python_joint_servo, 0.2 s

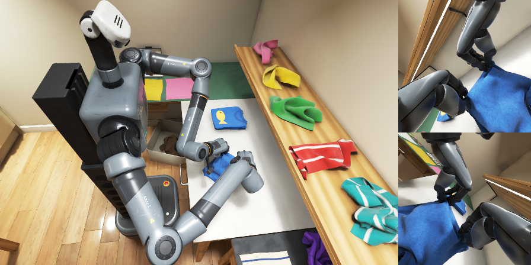R joints 24 64 -32 113 101 -46 -56, 540 -147 943, 23 27 -93, 14 94 31, 0, tips 12 41 122, 24 49 124, 6 54 126, -13 47 121. L joints 93 10 -106 106 53 -108 141, 459 -78 939, 23 28 -93, -88 -36 -32, 2, tips 17 -39 123, 24 -58 126, 6 -57 126, -13 -49 121. Torso joints 697. Base. Camera 240 -573 1721, 13 63 -77, 99 -14 5
right.servo_j([0.416, 1.114, -0.553, 1.966, 1.771, -0.805, -0.980])
right.gripper.move(0.000)
right.move_thumb(0.012, 0.041, 0.122)
right.move_index(0.024, 0.049, 0.124)
right.move_middle(0.006, 0.054, 0.126)
right.move_ring(-0.013, 0.047, 0.121)
left.servo_j([1.627, 0.178, -1.843, 1.853, 0.927, -1.886, 2.453])
left.gripper.move(0.002)
left.move_thumb(0.017, -0.039, 0.123)
left.move_index(0.024, -0.058, 0.126)
left.move_middle(0.006, -0.057, 0.126)
left.move_ring(-0.013, -0.049, 0.121)
torso.move(0.697)
base.move(0.000, 0.000, 0.000)

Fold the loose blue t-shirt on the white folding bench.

right.servo_j([0.362, 1.167, -0.535, 2.076, 1.696, -0.681, -0.851])
right.move_thumb(0.022, 0.076, 0.104)
right.move_index(0.022, 0.027, 0.113)
right.move_middle(0.006, 0.040, 0.118)
right.move_ring(-0.013, 0.048, 0.121)
left.servo_j([1.721, 0.237, -1.882, 1.968, 0.931, -1.859, 2.441])
left.gripper.move(0.000)
left.move_thumb(0.023, -0.075, 0.103)
left.move_index(0.022, -0.034, 0.114)
left.move_middle(0.006, -0.042, 0.118)
torso.move(0.692)
base.move(0.000, 0.000, 0.001)
